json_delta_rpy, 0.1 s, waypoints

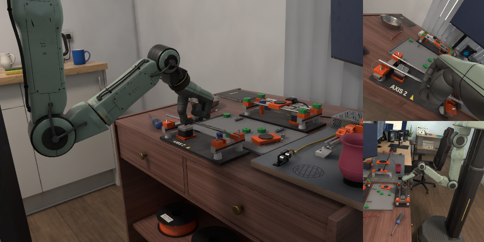R 468 34 85, -1 12 -99, 100 5 0, 0, tips 23 47 128, 25 66 130, 8 53 76, -13 51 68. Base. Camera -92 -809 412, 50 81 -30, 84 -54 -6

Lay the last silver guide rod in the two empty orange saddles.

{"arm": {"position": {"x": 0.7, "y": -0.6, "z": -3.0}, "rotation": {"roll": 1.2, "pitch": 0.1, "yaw": -0.9}, "thumb": {"thumb_x": 0.7, "thumb_y": 5.9, "thumb_z": -3.7}, "index": {"index_x": 1.0, "index_y": -5.8, "index_z": -4.0}, "middle": {"middle_x": 0.0, "middle_y": 0.0, "middle_z": -0.1}, "ring": {"ring_x": 0.0, "ring_y": -0.4, "ring_z": 0.7}}, "base": {"forward": 0.0, "left": 0.0, "turn_left": 0.1}}
